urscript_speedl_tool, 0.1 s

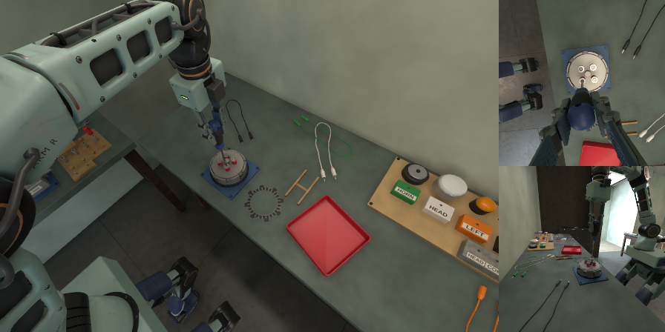R -127 435 383, -1 100 1, 52 0 85, 31. Base. Camera 689, -7 84 53, 100 9 0

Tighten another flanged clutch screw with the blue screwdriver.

speedl(in_tool([0.004, -0.004, 0.000, 0.02, 0.00, 2.14]), a=5)
rq_move(213)
set_base([0.000, 0.000, 0.00])
